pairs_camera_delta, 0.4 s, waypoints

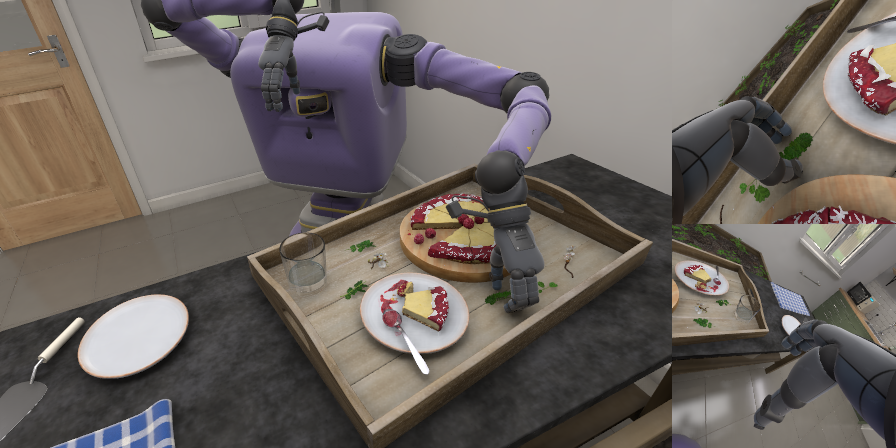R -107 -272 853, 8 82 57, -37 55 -75, 83, tips 17 -11 104, 26 92 107, 7 92 107. L 285 116 671, 7 82 56, -23 -54 81, 35, tips 17 -15 105, 26 -66 106, 7 -66 106. Camera 522, -8 -82 -57

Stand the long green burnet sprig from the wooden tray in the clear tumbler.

R: position x=+0 y=+0 z=+0 rotation rx=+0.0 ry=+0.0 rz=+0.0 | L: position x=+0 y=+3 z=+3 grip=+1 thumb thumb_x=+0 thumb_y=+0 thumb_z=+0 index index_x=+0 index_y=-1 index_z=+0 middle middle_x=+0 middle_y=-1 middle_z=+0
